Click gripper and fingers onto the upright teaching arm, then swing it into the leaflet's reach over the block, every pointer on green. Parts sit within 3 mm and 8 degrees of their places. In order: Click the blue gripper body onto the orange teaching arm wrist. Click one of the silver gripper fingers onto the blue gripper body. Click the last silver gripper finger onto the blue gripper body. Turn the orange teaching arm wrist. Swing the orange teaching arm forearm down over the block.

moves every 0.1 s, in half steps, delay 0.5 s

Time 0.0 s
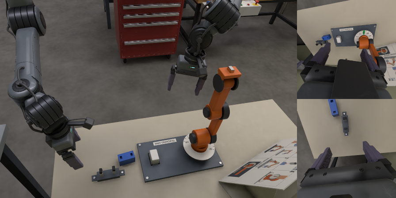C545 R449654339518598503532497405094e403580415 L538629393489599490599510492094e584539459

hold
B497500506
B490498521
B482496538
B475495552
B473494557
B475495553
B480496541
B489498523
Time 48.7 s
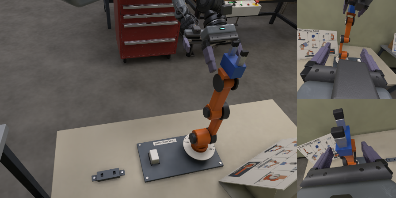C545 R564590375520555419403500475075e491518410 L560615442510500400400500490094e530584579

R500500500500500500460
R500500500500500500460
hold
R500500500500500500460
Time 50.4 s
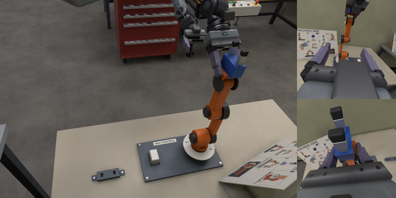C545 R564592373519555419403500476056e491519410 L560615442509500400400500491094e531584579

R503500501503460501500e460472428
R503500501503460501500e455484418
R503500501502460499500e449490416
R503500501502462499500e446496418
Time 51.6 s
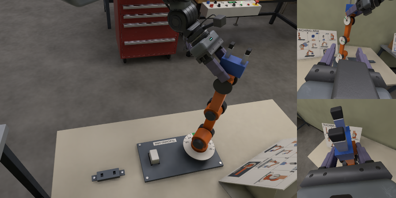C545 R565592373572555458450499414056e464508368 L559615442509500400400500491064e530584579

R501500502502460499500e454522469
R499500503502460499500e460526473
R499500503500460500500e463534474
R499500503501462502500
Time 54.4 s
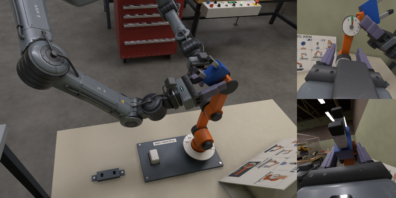C545 R558594372586455522525500403056e440579356 L561615387522500403403500478064e529612529

hold
L498500501
hold
hold
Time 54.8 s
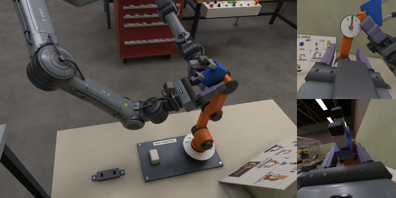C545 R557594372585451521524500403056e442581358 L561615384523500403403500477064e529612526

R498508501501502497500 L503500487
R498510501503502492500 L506500472
R498510501503502492500 L509498455
R498510501503502492500e503528523 L512500447501500497500
Re496524515 L510500448
R500508500 L509500455502498499500
R500506500501500502500 L506500468
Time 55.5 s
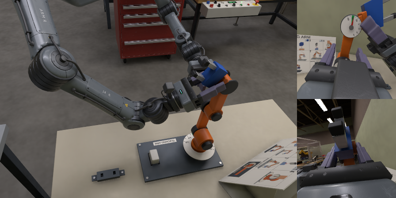C545 R557594372583448521524500403056e443584360 L562615382523500403403500477064e529612523

R500504500501498502500 L505500479
L502502490
hold
hold
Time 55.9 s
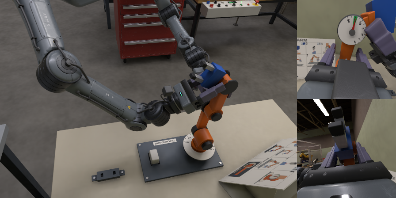C545 R557595372581444520524500403056e443588363 L564615371524500403403501476064e530611512

R500502500501498502526 L500498500500500500460
L500500500500500500460
L500500500500500500460
L500500500500500500460
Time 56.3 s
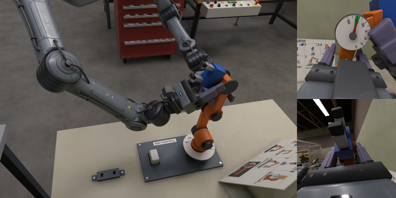C545 R557595372580444520524500403056e443588363 L565615368524500403403501476064e530611509

L500500500500500500460
R500500500 L498500501500500500490
L498500501500500500490
L498500501500500500490
hold
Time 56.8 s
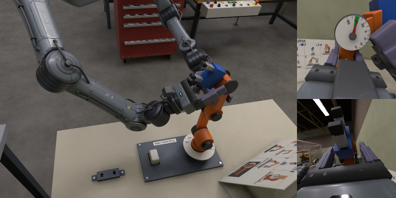C545 R557595372581445520525500403082e443588363 L565615368524500403403501476038e530611509

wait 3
R485512496e481514503
R465524493e462524501
R445536487499500503500e443524493
R431538483499502507500e432510480
R421534481497504517500
R418526483495506527500
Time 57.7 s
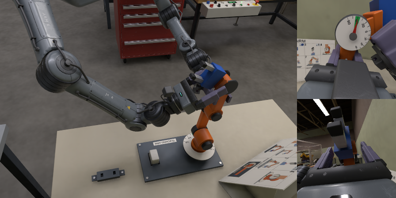C545 R557595372581445521525500403082e441589363 L565615368524500403403501476038e530610509

R418516483494506532500 L495500498501500493500
R419514485495506534500 L490500498504500485500
R420514484495506536500 L483502497505500475500
R420516484495506536500 L478502495507500470500
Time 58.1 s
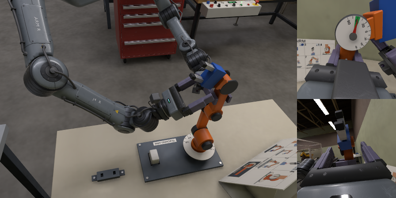C545 R544603369583448520524501403082e426589358 L565615368524500403403501476038e530610509

R420516486493506535500 L475504495507500465500e512494501
R420516486493506535500 L473506495508500462500
R418514483495508534500 L473508495509500460500
R419514485495508534500 L473510495509500460500
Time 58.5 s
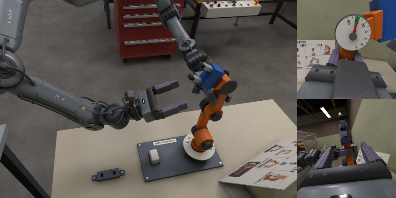C545 R528606365593468517519502402082e410577348 L565615368524500403403505476038e530610509

R424514486496506533500 L476512496508500462500
R434510488496504529500 L478514495508500462500
R448508490497504521500 L478516495508500462500
R463506494499502516500 L479518497508500462500
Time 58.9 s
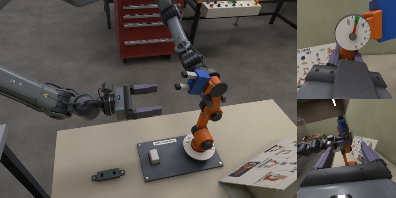C545 R511610362599494513513502401082e388561345 L560616366524500403407529477038e531609509

R480504496498500510500 L480520496508500462500
R495502498499500503500 L481522498508500462500
L484522499508500462500
L486524498508500462500
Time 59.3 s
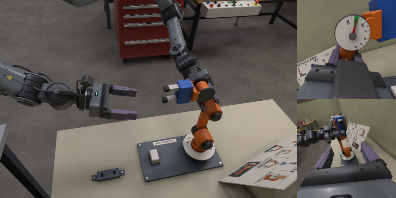C545 R493612358598520507507500400082e366548352 L554618365524500403421558480038e532609507

R498500501 L487524500509500464500
L488524499509500464500
L491526500508500462500
L491526500509500464500
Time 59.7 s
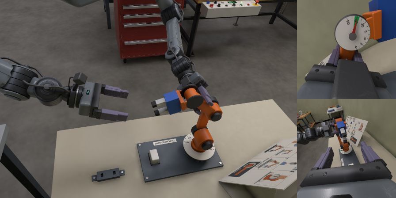C545 R489613357596526506506500400082e364546353 L551621364524499403437576484038e532608506

L494526501509500464500
L496526502507500465500
L496522502507500470500
L496518502505500475500
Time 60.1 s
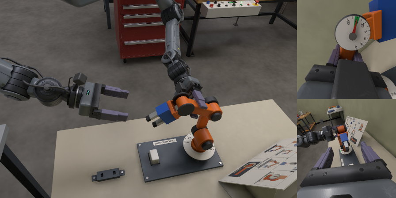C545 R489613357596526506506500400082e364546353 L547627363524499403463592490038e533607504

L484516499504500480500
L469516495505500482500
L452522493505502478500
L444530490506502472500
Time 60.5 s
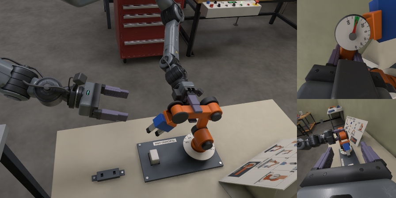C545 R489613357596526506506500400082e364546353 L546632363524500403488599497038e533607502

L441536489507502470500
L444540490507502470500
L452538493505502473500
L459534494505502478500
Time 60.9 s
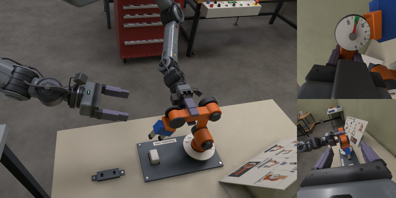C545 R490613357596526506506500400082e364546353 L543635362524500403504600501038e531607499

L469526495502502486500
L476518496503502492500
L484512499502502495500
L489510501501502493500
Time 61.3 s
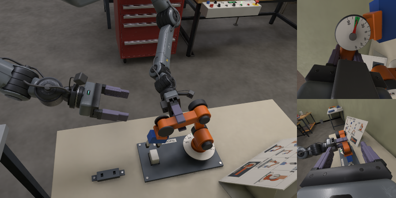C545 R490613357596526506506500400082e364546353 L534643360524500403529595507038e525609493

L492510502501500493500
L496508502501500493500
hold
hold
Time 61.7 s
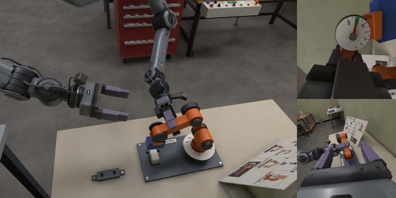C545 R489613357596526506506500400082e364546353 L530648359523499403541591509038e522609491

hold
L499502503501500497500
L498504501
L499504503500500496500
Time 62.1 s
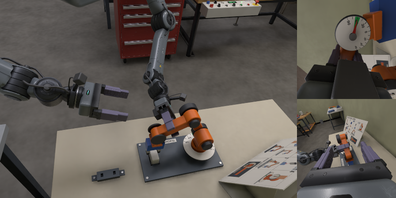C545 R489613357596526506506500400082e364546353 L529649359523499403545589510038e521609490

L499506503501502493500
L499506503501502493500
L499506503502500495500
L499504503500500496500
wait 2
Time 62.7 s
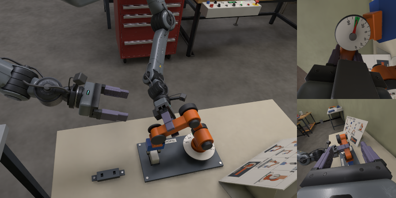C545 R489613357596526506506500400082e364546353 L529649359523500403546588510038e521609490

hold
L499500503499500498528
hold
hold
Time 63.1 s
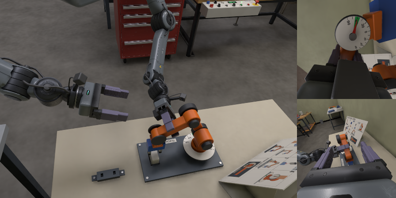C545 R489613357596526506506500400082e364546353 L529650359523500403549587511038e521609490

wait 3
L500500500
L495500518e513498513
L492500538
L488500562
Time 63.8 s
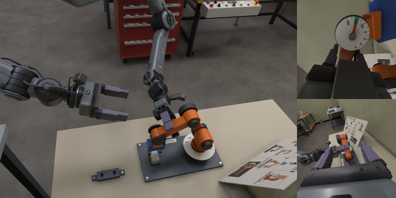C545 R489613357596526506506500400082e364546353 L529650360523499403549586511064e521609490

L483500578
L482502585
L482502580
L485500563
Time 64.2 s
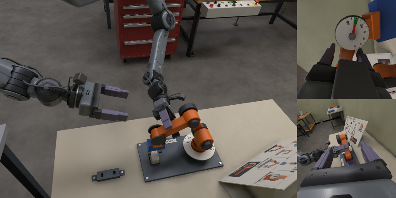C545 R489613357596526506506500400082e364546353 L528650362523499403549586511066e523610493

L489500546
L494500523
L497500508
hold
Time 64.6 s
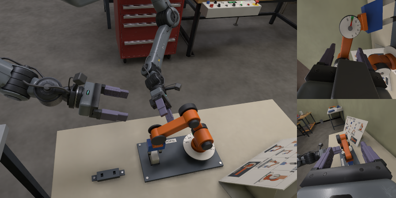C545 R489613357596526506506500400082e364546353 L525650379523500403549586511066e529611509

hold
hold
hold
hold
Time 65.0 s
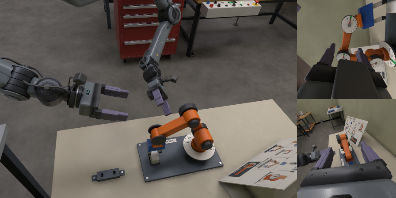C545 R489613357596526506506500400082e364546353 L522650388523499403549586511066e530611514

hold
hold
hold
hold
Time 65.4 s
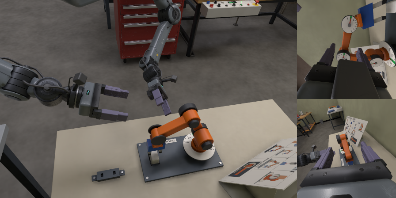C545 R489613357596526506506500400082e364546353 L523650388523499403549586511066e530611514

hold
hold
hold
hold
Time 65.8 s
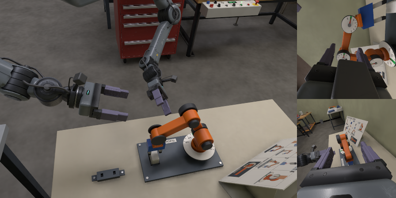C545 R489613357596526506506500400082e364546353 L523650387523499403549586511066e530611514

done
